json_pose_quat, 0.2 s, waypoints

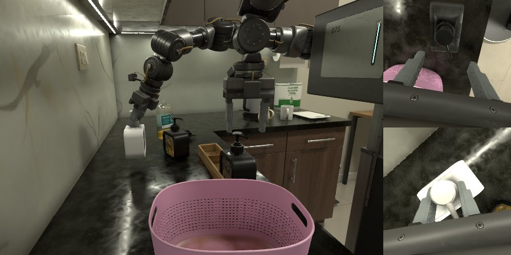R 770 -188 166, 47 -19 -86, -38 -92 -1, 33. L 460 81 196, 2 1 -100, -100 9 -2, 70. Camera 651 585 331, -11 -96 -25, -99 12 -3
{"right": {"position": [0.770, -0.188, 0.166], "rotation": [0.046, 0.946, -0.191, 0.258], "gripper": 0.033}, "left": {"position": [0.460, 0.081, 0.196], "rotation": [0.008, -0.674, 0.739, -0.004], "gripper": 0.070}}

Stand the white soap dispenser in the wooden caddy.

{"right": {"position": [0.738, -0.153, 0.183], "rotation": [0.038, 0.947, -0.189, 0.257], "gripper": 0.000}, "left": {"position": [0.448, 0.128, 0.215], "rotation": [0.007, -0.674, 0.738, -0.002]}}
